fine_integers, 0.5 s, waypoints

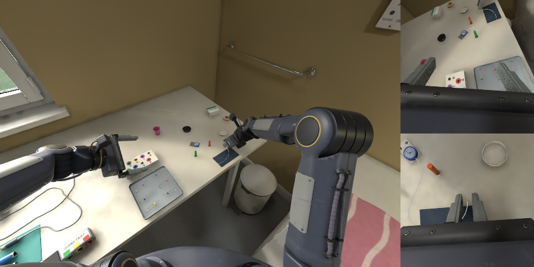R 609 -107 782, 40 33 -86, 64 -77 0, 16. L 405 234 940, 60 -57 -56, -80 -44 -40, 110. Camera 54 4 1386, 72 3 -70, 4 -100 0
60865,-10666,78218,-26886,-9721,-7492,1568,40459,23421,94032,21585,-15888,14048,11000

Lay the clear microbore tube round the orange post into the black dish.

60659,-10728,76269,-26888,-9716,-7512,1568,40452,23402,94037,21578,-15895,14058,11000
